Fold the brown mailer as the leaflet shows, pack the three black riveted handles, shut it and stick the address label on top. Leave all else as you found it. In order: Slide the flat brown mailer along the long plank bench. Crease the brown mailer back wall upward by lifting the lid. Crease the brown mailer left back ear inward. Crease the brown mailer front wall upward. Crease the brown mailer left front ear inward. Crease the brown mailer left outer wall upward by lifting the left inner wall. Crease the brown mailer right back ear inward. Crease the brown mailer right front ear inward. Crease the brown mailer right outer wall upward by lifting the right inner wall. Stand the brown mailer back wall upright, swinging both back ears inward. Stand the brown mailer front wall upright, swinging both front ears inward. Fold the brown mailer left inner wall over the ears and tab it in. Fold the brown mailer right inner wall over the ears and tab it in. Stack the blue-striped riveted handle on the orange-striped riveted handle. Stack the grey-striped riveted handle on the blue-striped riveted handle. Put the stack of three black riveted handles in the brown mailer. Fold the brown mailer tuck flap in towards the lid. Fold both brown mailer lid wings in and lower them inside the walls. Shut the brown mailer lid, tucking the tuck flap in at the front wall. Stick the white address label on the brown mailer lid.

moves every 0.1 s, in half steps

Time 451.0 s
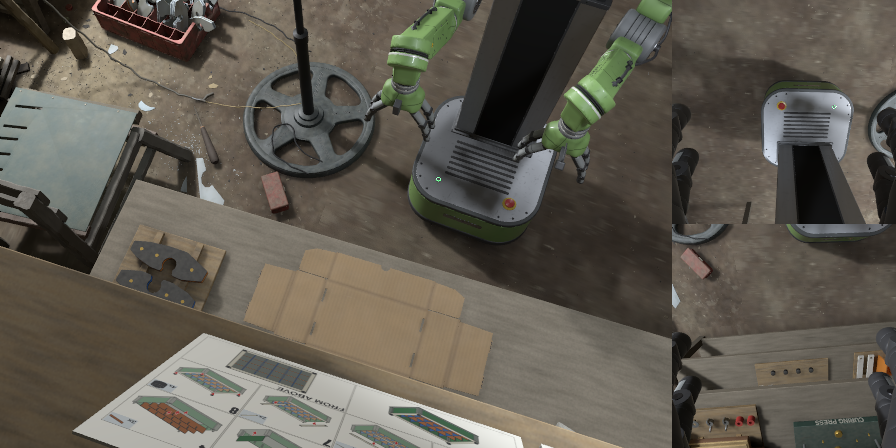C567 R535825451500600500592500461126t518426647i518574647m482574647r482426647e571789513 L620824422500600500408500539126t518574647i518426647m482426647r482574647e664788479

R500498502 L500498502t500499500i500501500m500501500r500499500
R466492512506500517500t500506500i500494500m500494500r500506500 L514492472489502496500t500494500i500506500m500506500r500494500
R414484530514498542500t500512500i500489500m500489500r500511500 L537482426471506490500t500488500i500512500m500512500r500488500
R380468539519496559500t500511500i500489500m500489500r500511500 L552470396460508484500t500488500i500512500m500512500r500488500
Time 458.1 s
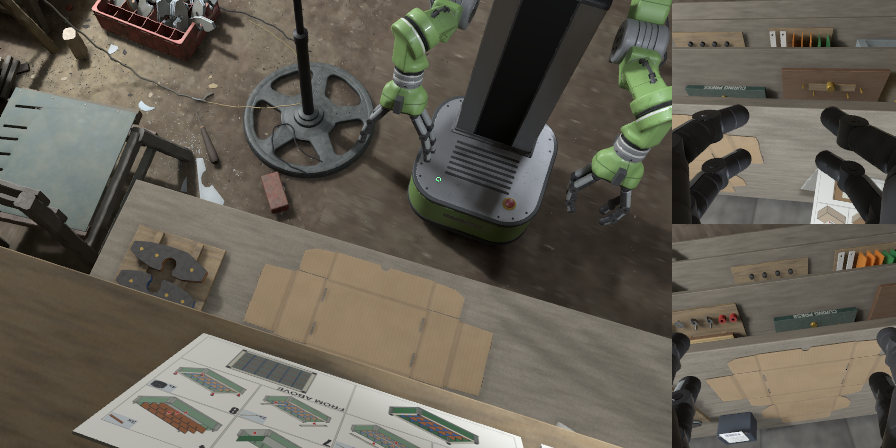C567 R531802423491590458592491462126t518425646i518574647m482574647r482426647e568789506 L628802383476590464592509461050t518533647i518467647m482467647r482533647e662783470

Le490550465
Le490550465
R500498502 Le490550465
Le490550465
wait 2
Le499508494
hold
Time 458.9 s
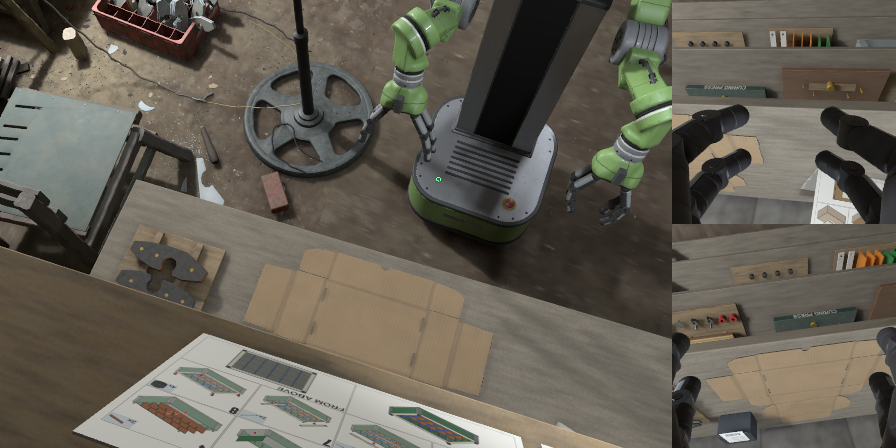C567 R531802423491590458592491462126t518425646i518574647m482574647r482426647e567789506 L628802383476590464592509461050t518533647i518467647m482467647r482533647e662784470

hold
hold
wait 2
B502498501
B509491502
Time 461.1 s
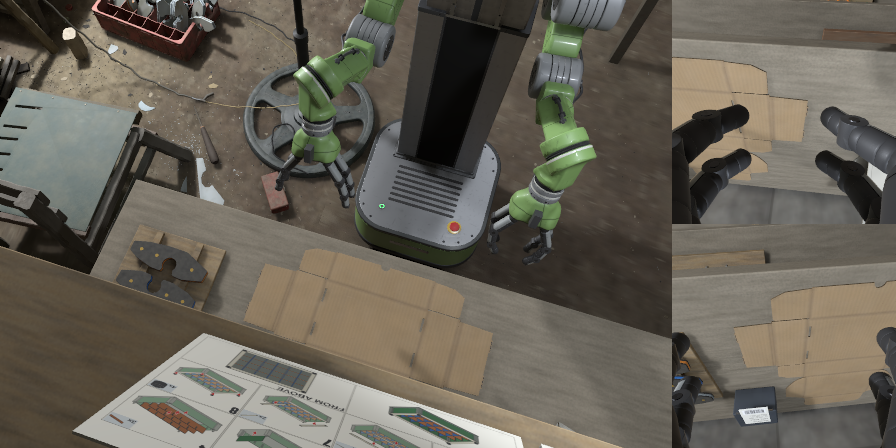C567 R487802396493590457594492468126t518425646i518574647m482574647r482426647e517789480 L586802362479590463594509467050t518533647i518467647m482467647r482533647e614784450

hold
hold
hold
hold
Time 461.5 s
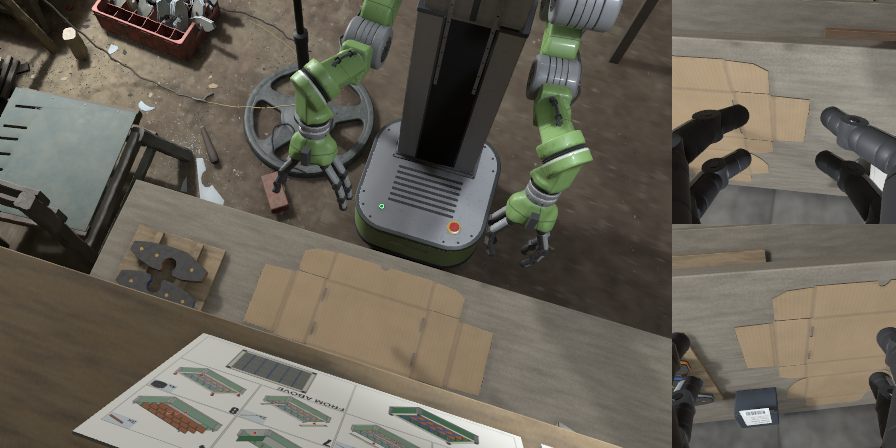C567 R485803395494590457594491467126t518425646i518574647m482574647r482426647e517789480 L584802361479590463594508467050t518533647i518467647m482467647r482533647e614784449

hold
hold
R500508500e500508498 L500508500e500508498
R500524500e500524498 L498524500e500524498
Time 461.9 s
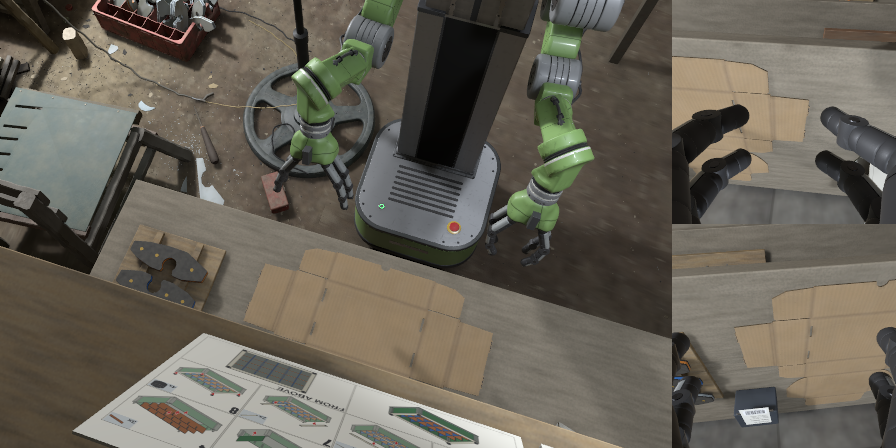C567 R486803395493590457594491467126t518425646i518574647m482574647r482426647e517789480 L585803361479590463594509467050t518533647i518467647m482467647r482533647e614784449

R500540502e500540500 L500540502e500540500
R500550502e500548502 L501550504e500548502
R500554502e500552502 L503554504e500552502
R501552504e500552502 L500552502e500550500
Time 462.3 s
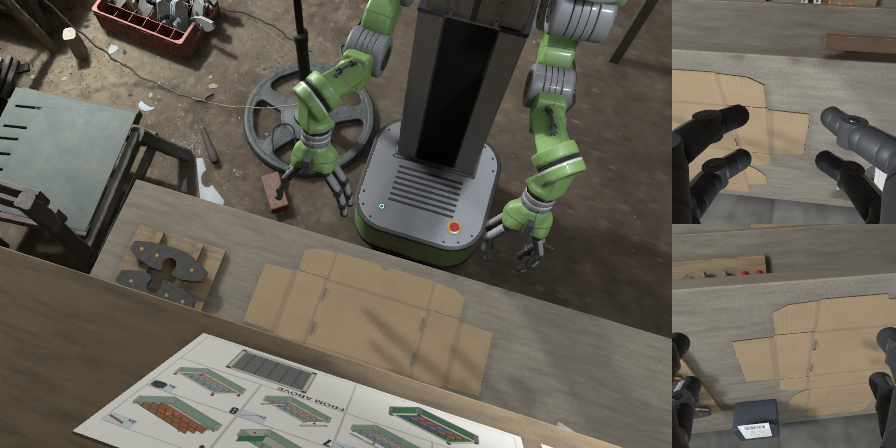C567 R486813395494590457594491468126t518425646i518574647m482574647r482426647e517799480 L585813361479590463594509467050t518533647i518467647m482467647r482533647e614794450

R500544502e500546500 L500544502e500546498
R500532502e499538496 L500532502e499540496
R500516502e497524496 L500518502e499524496
hold
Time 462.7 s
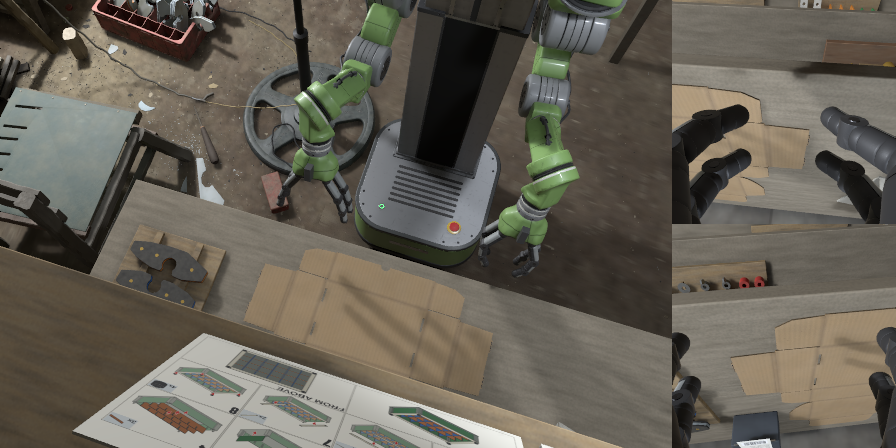C567 R486820395493590457594491467126t518425646i518574647m482574647r482426647e517807480 L585821361479590463594508467050t518533647i518467647m482467647r482533647e614802449

L500498502
hold
hold
R493508459e500502500 L480506465e487512457
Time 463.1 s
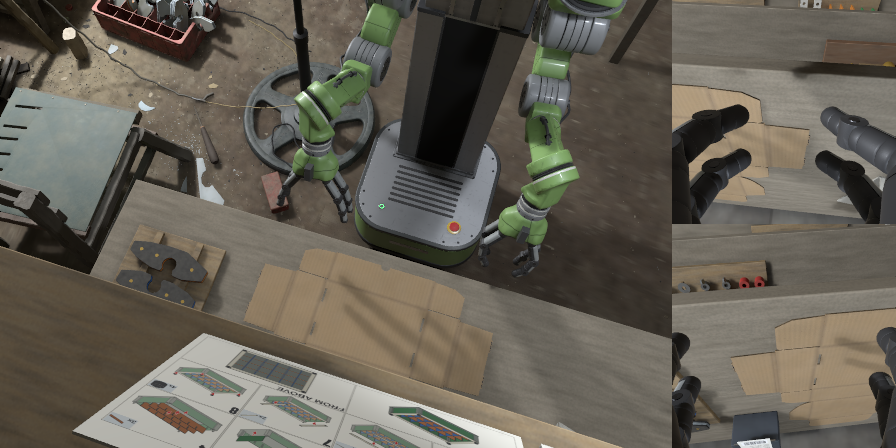C567 R486820396493590457594491467126t518425646i518574647m482574647r482426647e517807480 L585820361479590463594509467050t518533647i518467647m482467647r482533647e614802449

R489516417e493488481 L460514427500500502500e477522419
R485520393 L448518405501500504500e471514405
R482518389 L448520403
R483516393498500502500 L447518407499500504500
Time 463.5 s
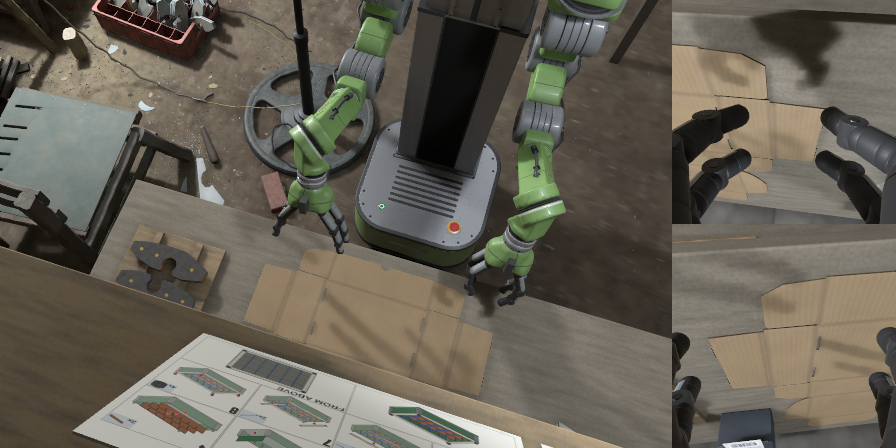C567 R483824376494591458594491468126t518425646i518574647m482574647r482426647e512802466 L575824344477591464594510467050t518533647i518467647m482467647r482533647e608804432

R484514399 L449514411
R486514401 L452514415
R486514399 L450514413497500505500
R486518397 L449516409
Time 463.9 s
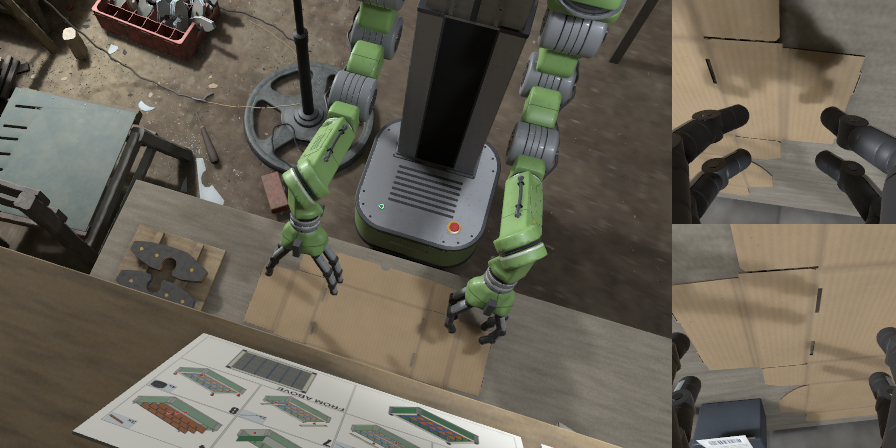C567 R479828355493590458594492468126t518425646i518574647m482574647r482426647e507798449 L564828325476590464594512467050t518533647i518467647m482467647r482533647e602800416

R485518395496500503500 L449518407
R483518395 L449518409497498505500
R484516397 L449516411
R486514403 L452514415
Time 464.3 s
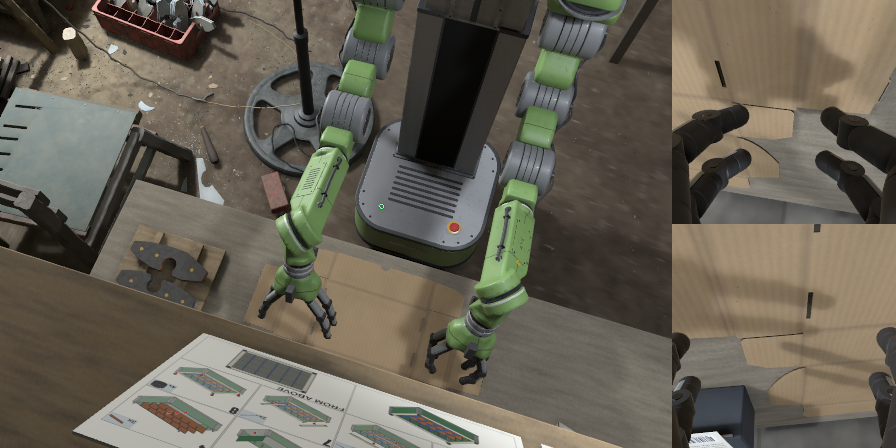C567 R475832332493590457594493468126t518425646i518574647m482574647r482426647e503789432 L553832305474589464594514468050t518533647i518467647m482467647r482533647e595791400

R487512409 L455512418498500502500
R492508438 L471508446
R496500476 L489500480496500503500
hold
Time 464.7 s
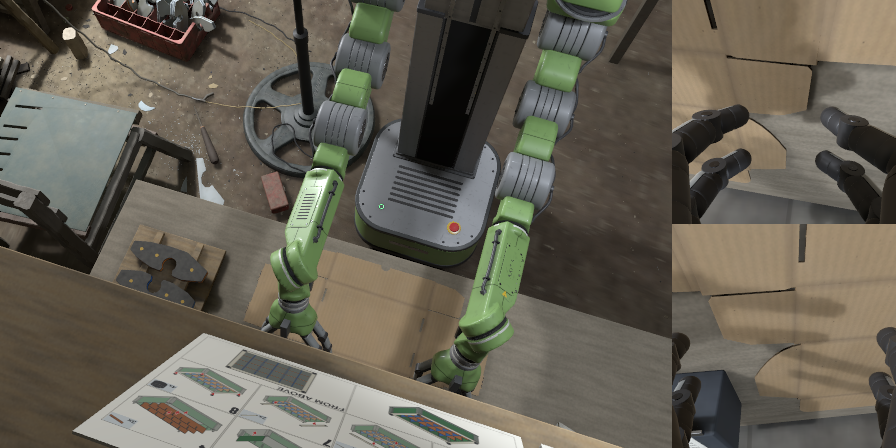C567 R473835318492590457594493468126t518425646i518574647m482574647r482426647e501779421 L546835293473589464593515467050t518533647i518467647m482467647r482533647e590780390

hold
hold
R500500502
hold
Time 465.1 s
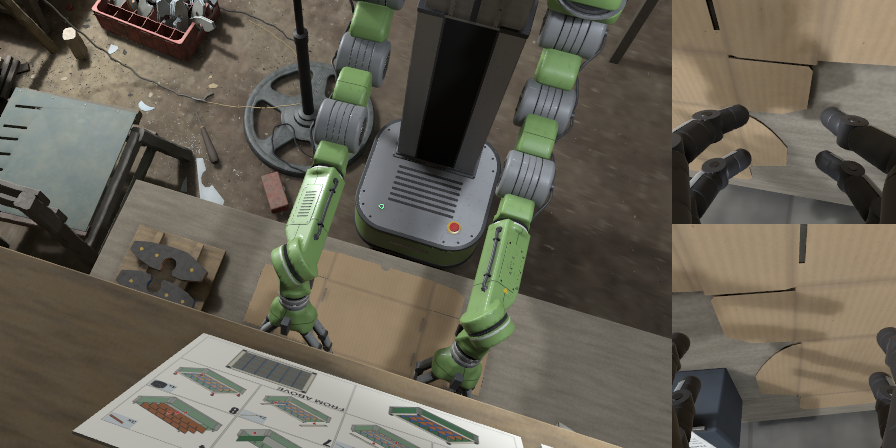C567 R473834319492590456594493468126t518425646i518574647m482574647r482426647e501779421 L547834294472589463593515467050t518533647i518467647m482467647r482533647e590781390

L502502502
hold
hold
hold
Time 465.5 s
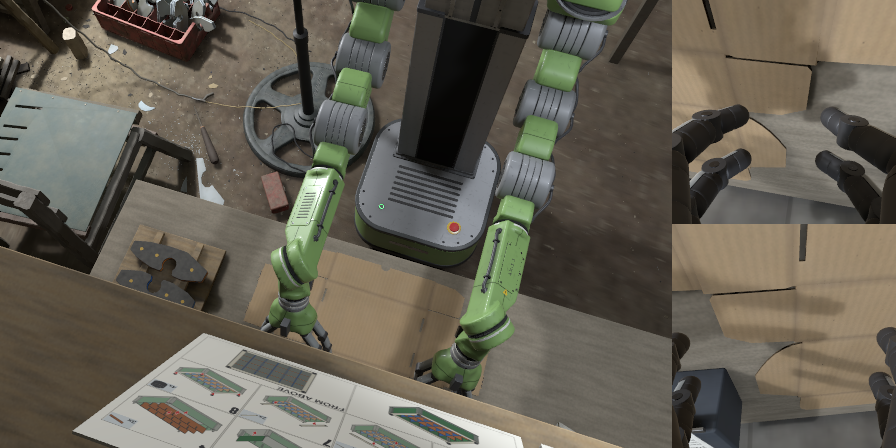C567 R473834319492590456594493468126t518425646i518574647m482574647r482426647e501779421 L547834293472589463593515467050t518533647i518467647m482467647r482533647e591781390

hold
R507522505500500502500 L503520508
R511542504 L504542510
R509546507 L504546510
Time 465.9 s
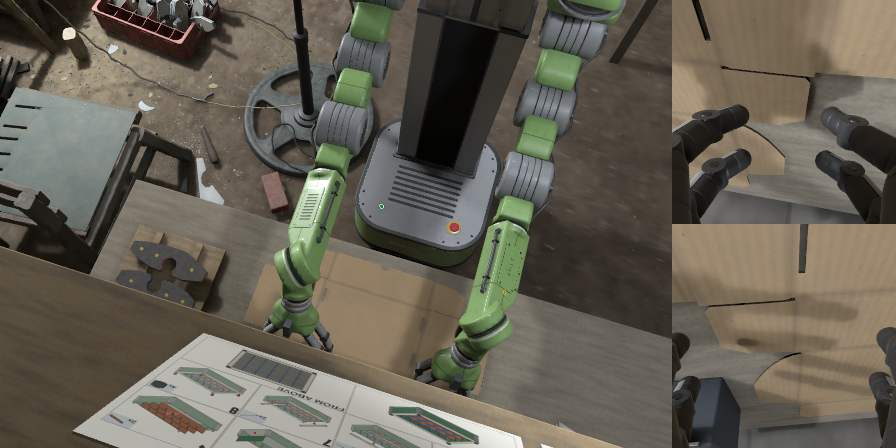C567 R474839319491590457594493468126t518425646i518574647m482574647r482426647e502781421 L547839294472589463593515467050t518533647i518467647m482467647r482533647e591783391

R505530505 L503532506500498500500
R503518508 L503516506
hold
Rt500501501
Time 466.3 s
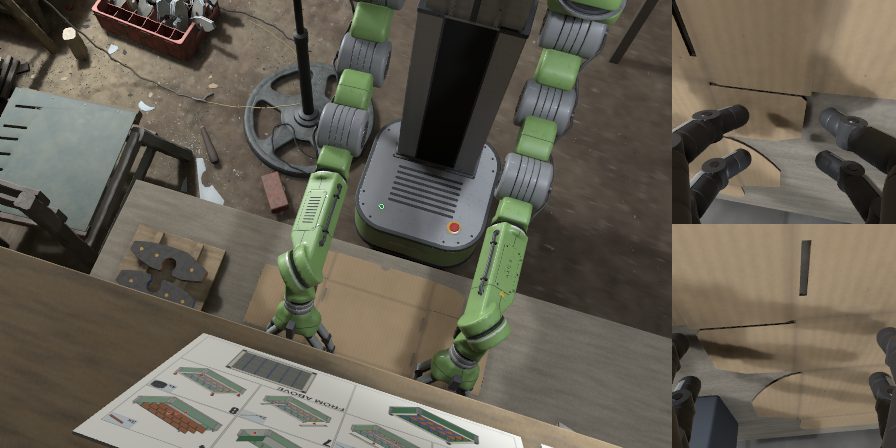C567 R475843320491590456594494468126t518425646i518574647m482574647r482426647e502783421 L547842294473589462594515468049t518532646i518467647m482467647r482533647e591785391

hold
R503500506 L502508510
R514500522500498498500e507540519 L506508527e500506500
R529500542 L514508548t501502500e515548540
